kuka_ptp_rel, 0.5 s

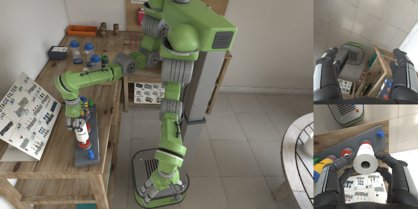R joints -37 17 68 19 48 -132 14, 501 121 206, 0 0 -100, 32 95 0, 39, tips 18 -28 146, 18 27 146, -18 28 146, -18 -29 146. L joints 73 -43 96 65 105 165 -136, 180 511 221, 0 0 -100, 98 20 0, 126, tips 18 74 147, 18 -74 147, -18 -74 147, -18 74 147. Torso joints 831. Base. Camera 324 814 965, -20 -70 -68, -98 21 8

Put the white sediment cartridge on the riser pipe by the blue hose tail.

R: PTP_REL {A1 -0.03, A2 -0.05, A3 -0.80, A4 0.32, A5 -0.60, A6 0.90, A7 -0.57}
R: GRIP(24.3)
